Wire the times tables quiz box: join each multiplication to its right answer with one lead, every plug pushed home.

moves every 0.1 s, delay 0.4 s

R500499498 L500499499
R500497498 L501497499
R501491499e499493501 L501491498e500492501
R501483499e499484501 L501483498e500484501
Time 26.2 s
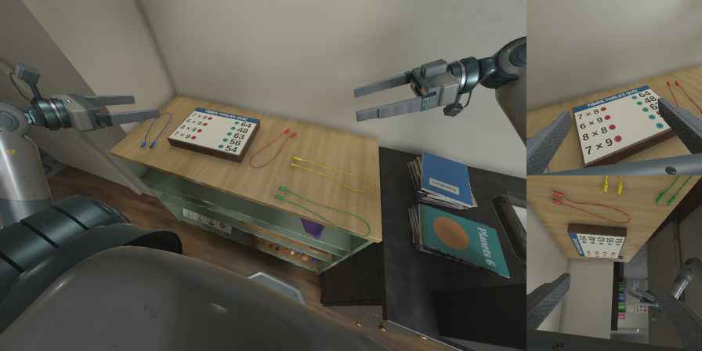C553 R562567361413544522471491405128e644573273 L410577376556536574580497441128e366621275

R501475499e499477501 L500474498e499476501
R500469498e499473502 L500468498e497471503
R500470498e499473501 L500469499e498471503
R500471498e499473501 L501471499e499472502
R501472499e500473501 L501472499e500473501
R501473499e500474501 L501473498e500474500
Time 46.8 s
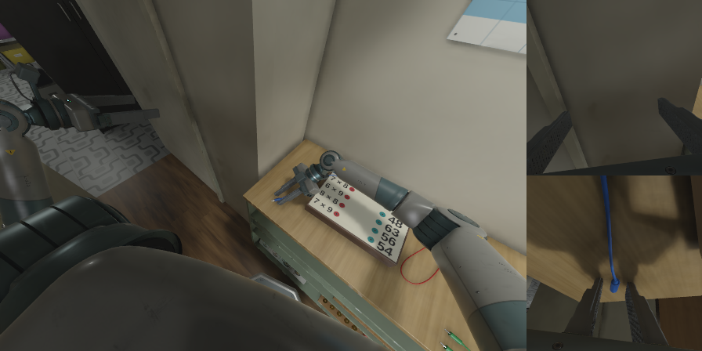C553 R515667344431571483525500403034e611608288 L410577375556536574580497441128e366621275

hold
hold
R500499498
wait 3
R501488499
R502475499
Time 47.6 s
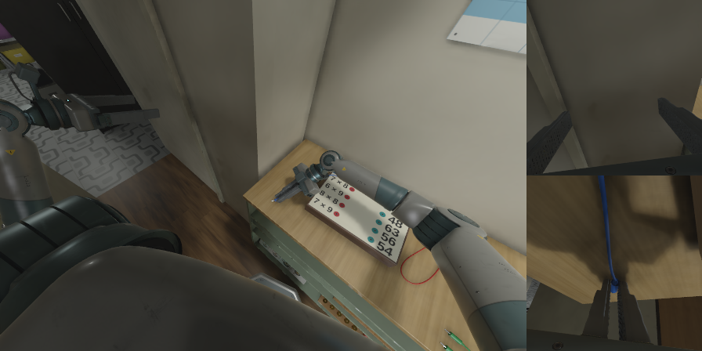C553 R515667344431571483525500403011e611608288 L410577375556536574580497441128e366621275

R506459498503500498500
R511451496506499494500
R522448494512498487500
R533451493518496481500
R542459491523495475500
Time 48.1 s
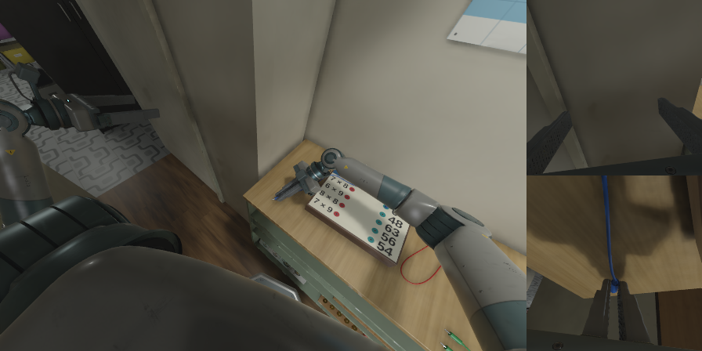C553 R515663344431571483524500403012e612606288 L410577375556536574580497441128e366621275

R548467490524494472500
R552475489524493469500e522445500
R554480488522492468500
R556485488521491466500
R557489488519492464500
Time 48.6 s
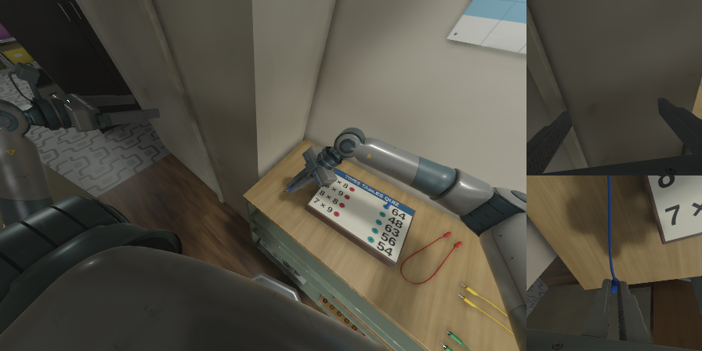C553 R528642342452588500531517406011e625587289 L410577375556536574580497441128e366621275

R557493488517492463500
R556497487516493462500
R554503487514493461500
R551509487512494461500e477489523
R543518489509496466500e471490527
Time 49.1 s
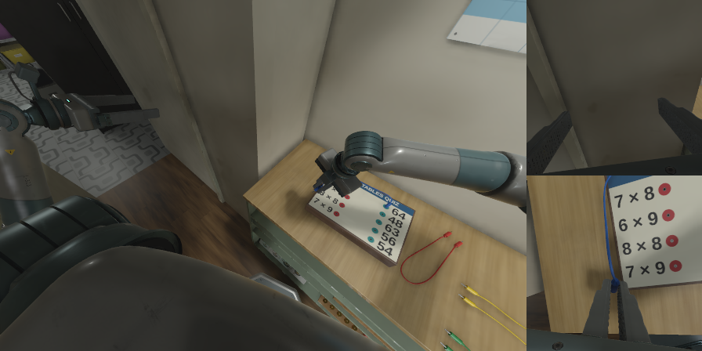C553 R552635337498596529553525419011e633567288 L410577375556536574580497441128e366621275

R533525491507497473500e468494527
R521529494503499483500e474500521
R511527496e484507512
R505519498500500498500e492506505
hold
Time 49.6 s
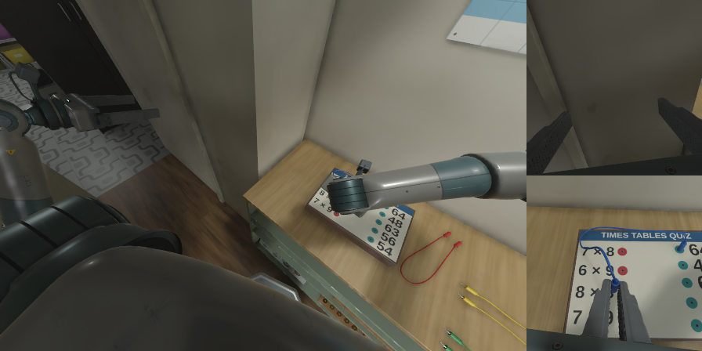C553 R573639332543577548570506429011e626560295 L410577376556536574580497441128e366621275

hold
hold
hold
R500502500500500499500
R500506501500500498500
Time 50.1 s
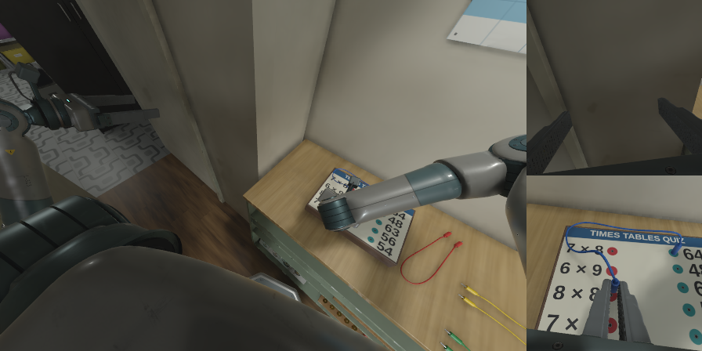C553 R577648332550571550571500429011e619561301 L410577375556536574580497441128e366621275

R500508500
R500508500
R500508499
R500509499
R500510498
R500510499
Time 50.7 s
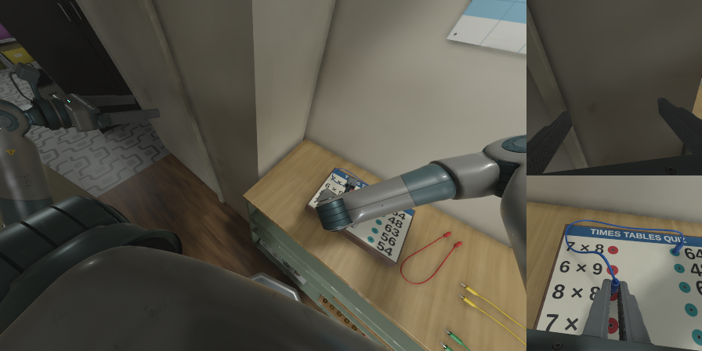C553 R577650332551570550571499429011e618563301 L410577375556536574580497441128e366621275

R500511499
R500511499
R500513499
R500512499
R500513499
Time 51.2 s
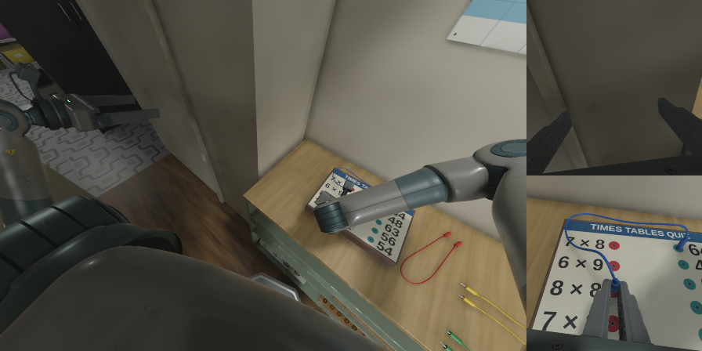C553 R577653332551569551571499429011e617566302 L410577375556536574580497441128e366621275

R500511499
R500504499
R500497499
R500496499
hold
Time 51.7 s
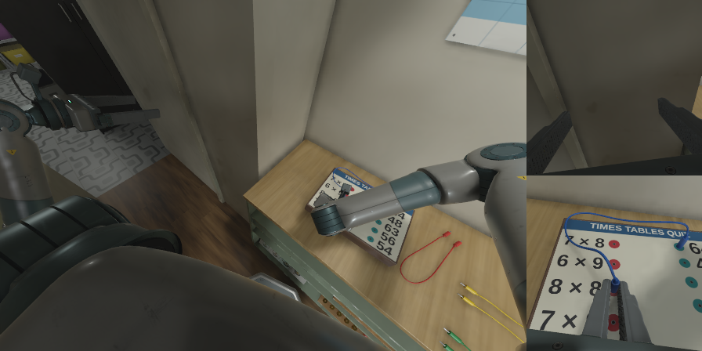C553 R578655333553567552570499429012e616568303 L410577376556536574580497441128e366621276

R500496498
hold
hold
R500499498500500500500
hold
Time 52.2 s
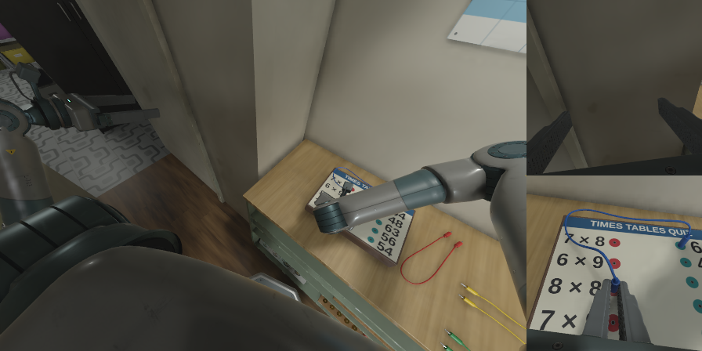C553 R577655332551570550571499429011e616566301 L410577376556536574580497441128e366621275

hold
hold
R500499499
hold
hold
hold
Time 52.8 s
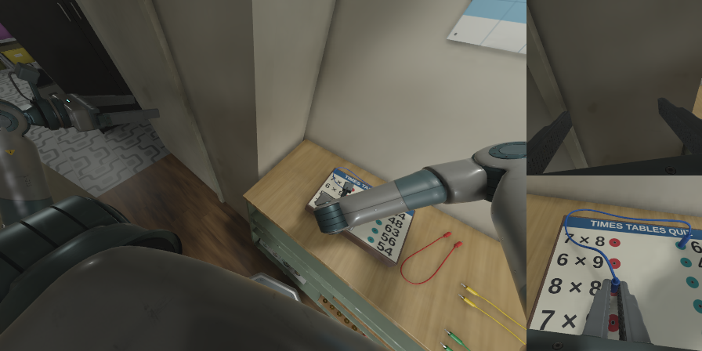C553 R577655332551570550571499429011e617566301 L410577375556536574580497441128e366621275

R501499499500500500512
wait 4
R498492496501500500500
R495481494
R492467493502502502503
R492456494505504505511e505475500
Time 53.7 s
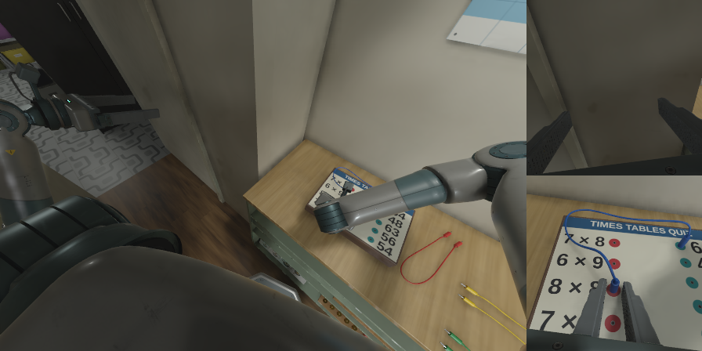C553 R578655332551570550571499429023e617566301 L410577375556536574580497441128e366621275

R493451505508507510500e507467497
R492450520512510515500e511463495
R492453535514513519500e508455494
R493456544515515521500e511464491
R495461549515515522500e514477488
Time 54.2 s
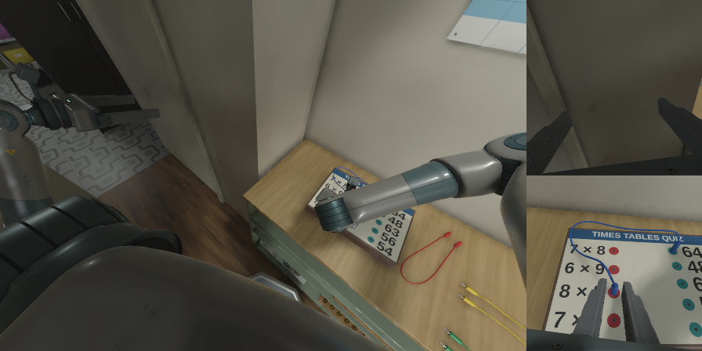C553 R575643330550570551569504427023e617561302 L410577375556536574580497441128e366621275

R498464551515516524500e520490484
R501468549515515524500
R502472546514515523500
R502478538512512520500
R502483531509510516500
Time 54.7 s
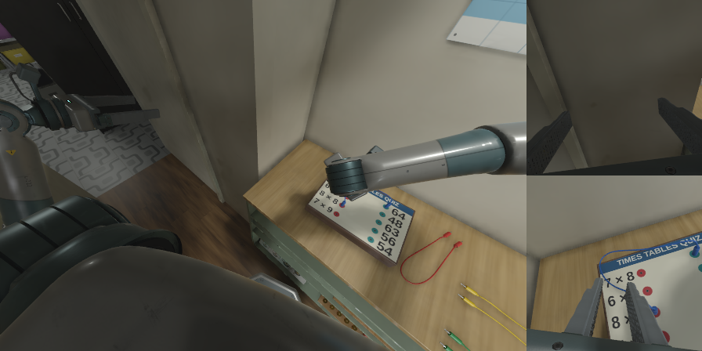C553 R572624348540572557546537420034e622546298 L410578375556536574580497441128e366621275

R501488520506506511500
R501493510
hold
hold
hold
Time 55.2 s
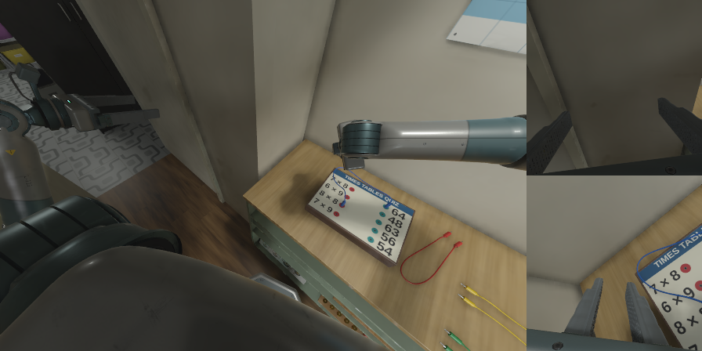C553 R572614366529573562514561422034e629546293 L410577375556536574580497441128e366621275

hold
hold
R500500498
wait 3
B499499499
B493496489
B482490473
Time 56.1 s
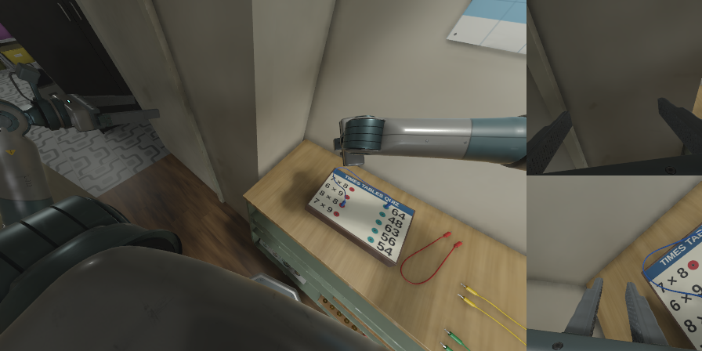C553 R572613368528572563511563423034e629547292 L410577375556536574580497441128e366621275

R502498496 B471484456
B462479444
B458477437
B457477436
B461479441
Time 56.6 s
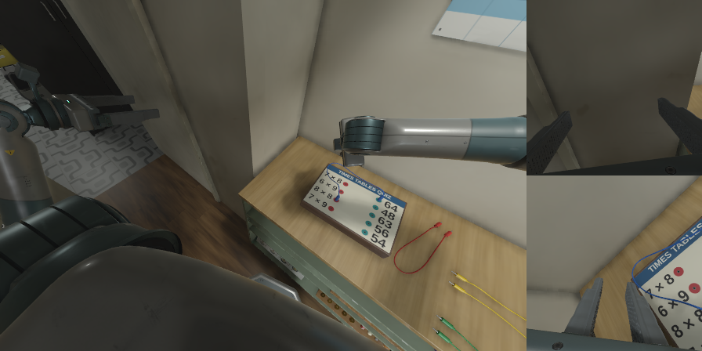C553 R572614366528573562512562422034e629547294 L410578374557536574580496441128e366621272

B468483452
B479488466
B490494483
hold
hold
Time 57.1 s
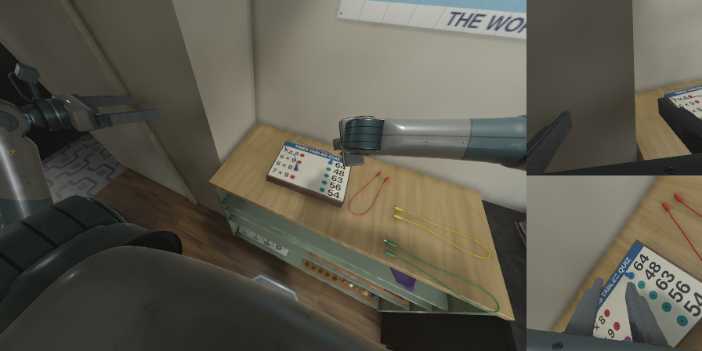C553 R571613368528572563511563423034e627547298 L410577376556536575580497441128e364621275

hold
hold
hold
hold
hold
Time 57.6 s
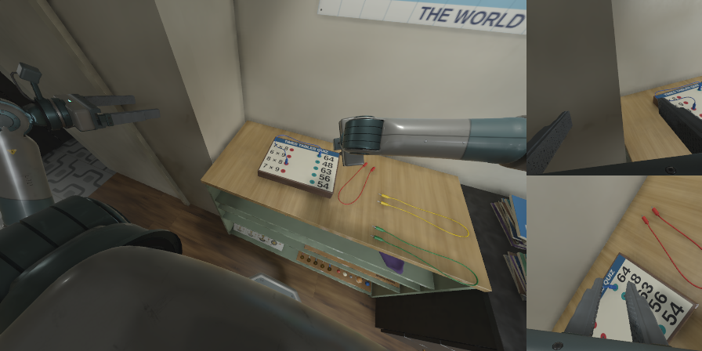C553 R572614368528573563511562423034e629547292 L410578376556536574580496441128e366621274

hold
hold
hold
hold
R507502491500500504500
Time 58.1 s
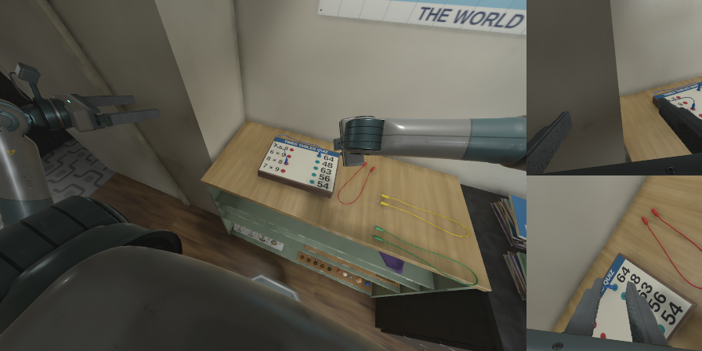C553 R572613368528572563511563423034e629547293 L410577375556536574580497441128e366621275

R514505482499501510500
R523510471497501517500
R530513462496502522500
R536517455495503525500
R538519450493503527500e552517414
R540521448492503528500e545513409 Le500500501
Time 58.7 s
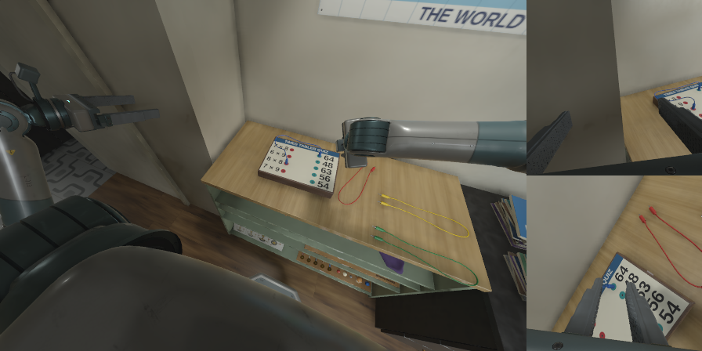C553 R574614365525574562509563422034e633548289 L410578375556536574580496441128e366621275

R540522448491504528500e537509408
R540525447490504527500
R539525448489504526500
R538527449487504525500
R537530450486504525500
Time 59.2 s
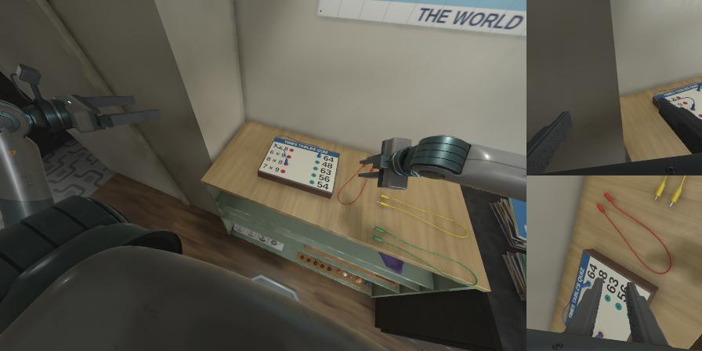C553 R588623347498584555483554417034e655556256 L410578375557536574580497441128e366621275

R534535452486504524500
R530540456486504523500
R521544466488503518500
R512546476490502513500
R503541487494500507500e498515508
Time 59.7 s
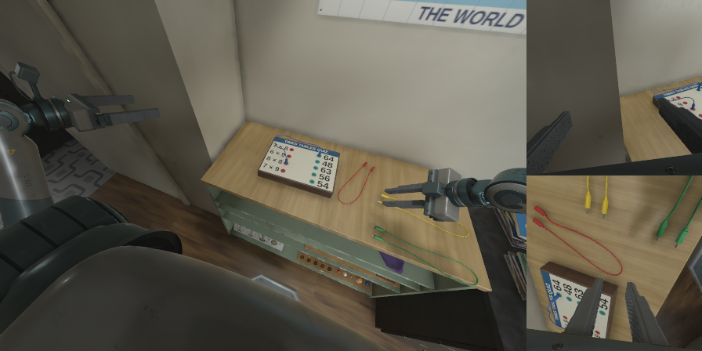C553 R606634324467585541461527412034e664559222 L410577376556536574580497441128e366621276

R498533495e498512512
R497519499e499506508
hold
hold
hold
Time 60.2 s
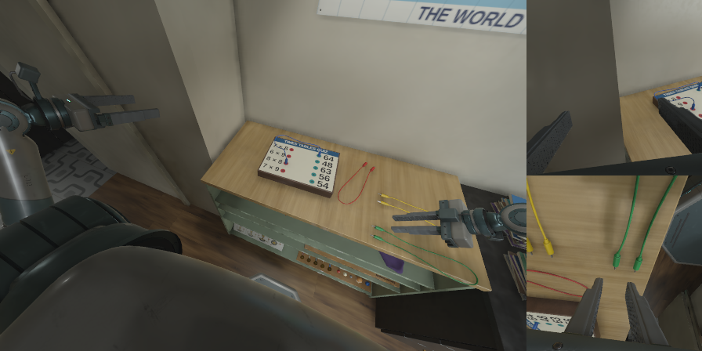C553 R614653311447580528454501411034e663567214 L410577376556536574580497441128e365621276

hold
hold
hold
hold
R499499500
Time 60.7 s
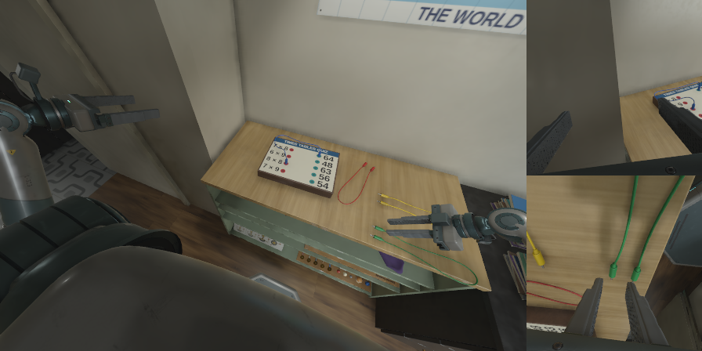C553 R614658311447580528454500411034e663568216 L410577376556536574580497441128e366621275

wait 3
R498507502
R495516504
R494523505
R495523504500501500500
R496518502
R499511501
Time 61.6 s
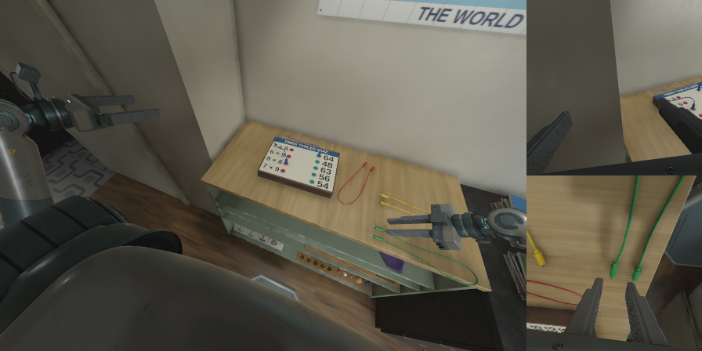C553 R614659311447580528454500411034e663569216 L410577376556536574580497441128e366621275

hold
hold
hold
R499499499500500500466
hold
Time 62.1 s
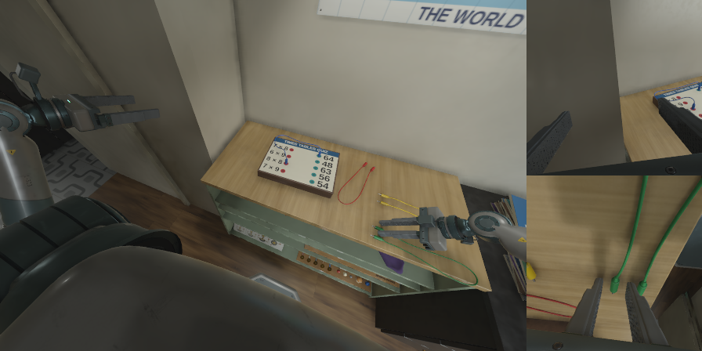C553 R612667313447580528453500412034e662573220 L410577376556536574580497441128e366621275

hold
hold
hold
hold
R500488500
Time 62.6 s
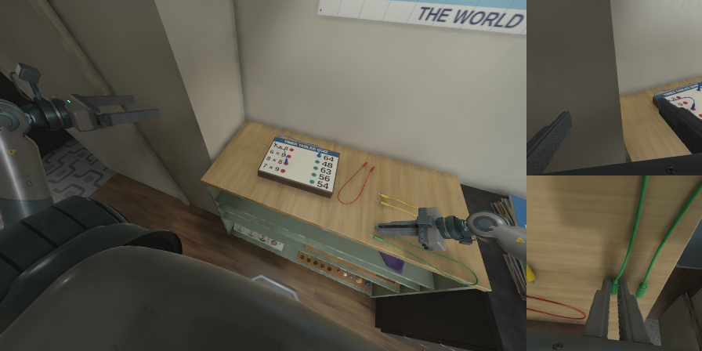C553 R612668313447580528453500412011e662573221 L410577376556536574580497441128e366621275

R499475501501500500500
R496460505503498497500
R491453510506496493500e504476498
R484451520511493487500
R477455528515490481500
R473463534516487476500
R471470537516486474500
